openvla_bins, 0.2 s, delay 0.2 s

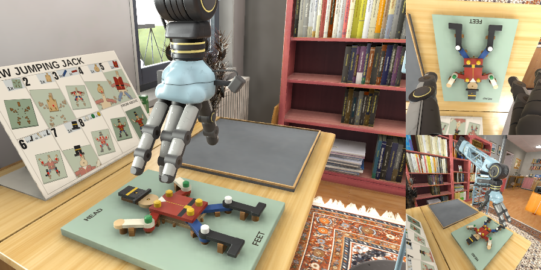R -22 31 622, 2 94 35, -46 32 -83, 152, tips 0 -93 176, 30 124 157, 0 90 178, -30 124 157. Base. Camera 421, -1 -94 -35

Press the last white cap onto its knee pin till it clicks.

113 138 138 106 124 138 255 128 128 128 128 128 128 128 128 128 128 128 128 128 128 128
